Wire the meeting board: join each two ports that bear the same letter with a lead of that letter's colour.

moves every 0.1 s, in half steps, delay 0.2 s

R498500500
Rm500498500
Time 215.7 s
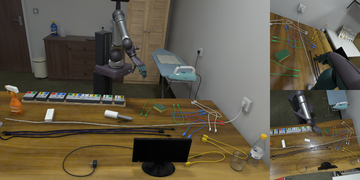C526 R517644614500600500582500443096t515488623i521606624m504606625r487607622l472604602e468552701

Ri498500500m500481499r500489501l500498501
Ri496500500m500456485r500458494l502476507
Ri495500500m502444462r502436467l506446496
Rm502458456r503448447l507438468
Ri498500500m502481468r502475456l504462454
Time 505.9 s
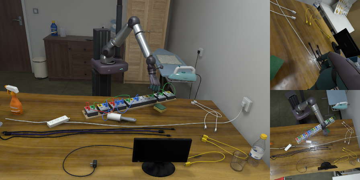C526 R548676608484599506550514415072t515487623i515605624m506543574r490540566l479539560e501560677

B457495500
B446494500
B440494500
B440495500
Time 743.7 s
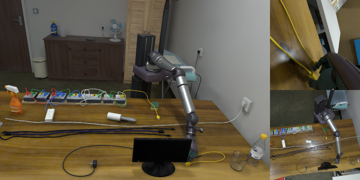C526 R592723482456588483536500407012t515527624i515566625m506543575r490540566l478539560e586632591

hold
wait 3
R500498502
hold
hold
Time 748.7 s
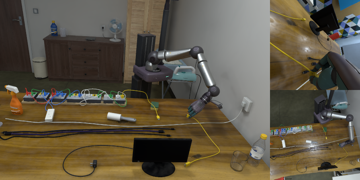C526 R613696560466589531432500426001t515535624i516556626m506545562r490543556l478542551e626601637

R516588567500528500500
R509592550500522500500
R504584530502514500500
R501568516
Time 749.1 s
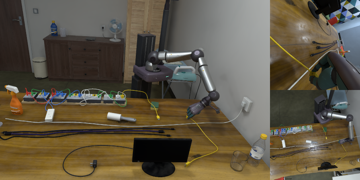C526 R617713573472588537419499442001t515535624i516556626m506545562r490543556l478542551e630610639

R498548508
R498532504
R498518502
hold
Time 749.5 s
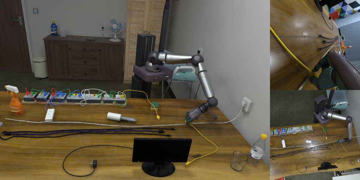C526 R617722575473588539418500443001t515535624i516556626m506545562r490543556l478542551e630617637

hold
hold
R498498500500502500500t502514496i503486495
Rt501505499i501495499
Rt500499500i500501500
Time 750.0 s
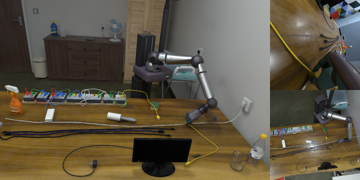C526 R617723575473588539418500443001t515535624i516556626m506545562r490543556l478542551e630618637

Rt500497500i499503500
Rt500495499i499505499
Rt500492500i498510499m500499505r500498503l500498503
Rt500494500i499508499r500499503l500499504
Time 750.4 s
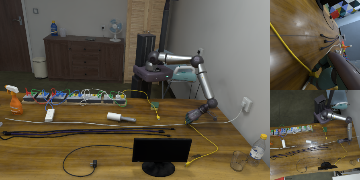C526 R617723575473588539417500444004t515532624i516559626m506545562r490543556l478542551e630618637

Rt500498500i499504500m500499508r500498507l501498506
Rr500500504l500499502
Rt500501500m500501504r500500504l501498503
Rm500500502r500500502l501499503
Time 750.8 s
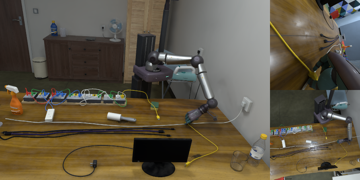C526 R617723575473588539417500444013t515527624i515567625m506543569r490541561l478540556e630618637

Rm500500502r500500502
Rm500500502
Rm500500502r500499501l500500501
Rr500499501
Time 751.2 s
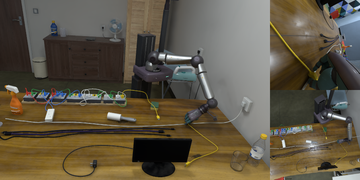C526 R617723575473588539417500444012t515527624i515567625m507543574r490540565l479539559e630618637

hold
R498500500
Rr500500501
R496500500
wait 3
R498472500t500496500i500503500
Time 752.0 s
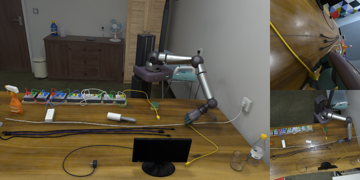C526 R617723575473588539417500444012t515527624i515567625m507543574r490540566l479539559e630618636

R498444500
R498410500i500503500
R498400502
R498422502
hold
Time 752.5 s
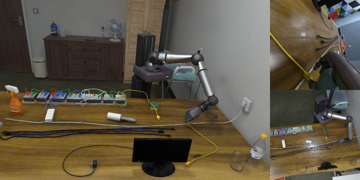C526 R617710575474588539417500444018t515524624i515570625m507543574r490540566l479539559e629609639

R498488500
hold
R498498500
hold
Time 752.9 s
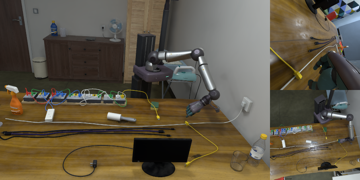C526 R617705575473588539417500444018t515524624i515570625m507543574r490540566l479539559e629605640

Rt500496501i500505501
Rt500485502i499517502
Rt500473501i500528500
Rt500470498i500529497
Rt501478497i501519496
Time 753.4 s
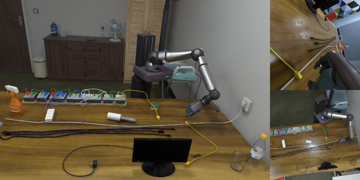C526 R617705575473588539417500444032t515515626i514581627m507543574r490540566l479539559e629605640

hold
hold
hold
hold
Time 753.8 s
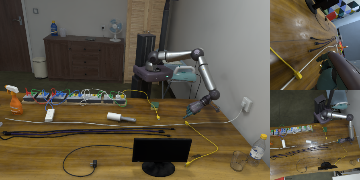C526 R617705575473588539417500444071t515488623i515605623m506543574r490540566l479539559e629605640

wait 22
R498484500498498500500t500515501i500484500
R498462500496496498500t500516501i500481497
R500424502492488498500t500514498i500483493
R498390504488478497500t500509493i501486484
R500362504480462495500t500511486i501489487
